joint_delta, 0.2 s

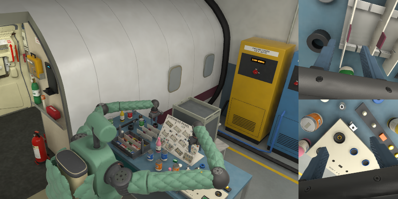R joints 112 55 -104 109 103 -89 -8, 737 -290 241, 0 0 -100, 87 -49 0, 76. L joints 88 43 -88 77 88 -90 -56, 936 338 107, 0 0 -100, -100 -1 0, 46. Torso joints 663. Base. Camera -604 -1103 1447, 63 62 -46, 71 -70 3

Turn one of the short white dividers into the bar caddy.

L482493500499490515505500
